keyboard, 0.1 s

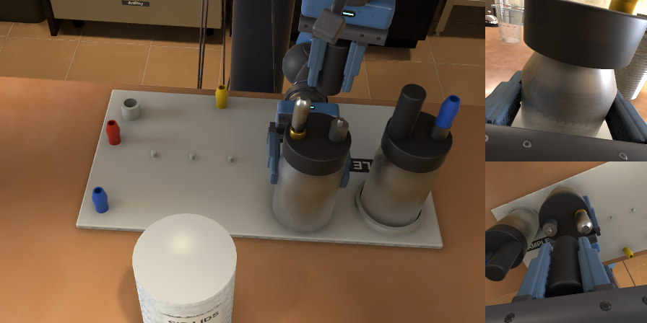R 131 455 528, 0 100 1, -98 0 20, 31. L 129 640 521, -3 8 -100, -100 0 3, 91. Camera 736, 4 76 65, 100 -5 0

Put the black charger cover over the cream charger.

R> a8 f1 s2 q6 x10 L> x10
